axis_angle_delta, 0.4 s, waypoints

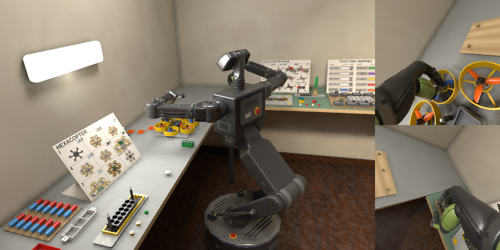R 399 -394 1009, 1 0 -100, 94 -34 1, 11, tips 17 29 106, 18 65 108, 6 44 74, -10 40 66, -21 39 59. L 558 131 882, 5 0 -100, -99 10 -5, 4, tips 17 -38 123, 24 -56 124, 6 -59 124, -10 -43 56, -22 -42 51. Base. Camera -920 1186 1590, 71 -59 -39, -66 -74 -8

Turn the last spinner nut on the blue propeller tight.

right position: 0.0 0.0 0.0; gripper: 1.0; thumb: 0.0 0.0 0.0; index: -0.1 0.0 0.0; middle: 0.0 0.0 -0.1; ring: 0.0 0.0 0.0; little: 0.0 0.0 0.0
left position: 0.2 0.3 0.0; rotation: -0.01 -0.02 1.00 19.2; gripper: 1.1; thumb: -0.1 0.4 0.0; index: 0.0 -0.3 0.1; middle: 0.0 -0.4 0.0; ring: 0.0 0.1 0.1; little: 0.0 0.0 0.0
base: 0.0 0.0 0.0
